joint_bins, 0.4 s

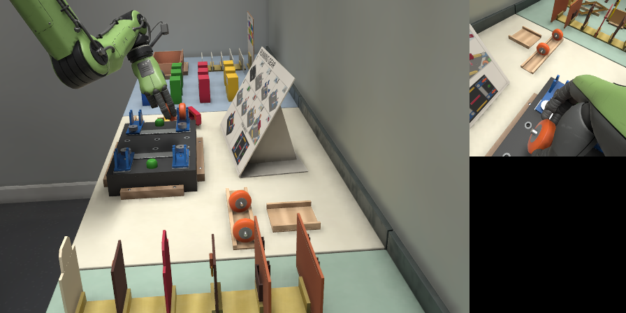R joints 5 24 96 -115 159, 389 -398 162, 35 -18 -92, -88 -40 -25, 42, tips 15 18 124, 23 74 125, 7 75 125, -10 42 56. Torso joints 886. Base. Camera -839 -790 566, 90 16 -39, 17 -99 -3

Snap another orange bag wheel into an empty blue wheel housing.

172 98 80 128 133 72 128 128 128 128 128 128 128 128 128 128 128 128 128 128 128 128
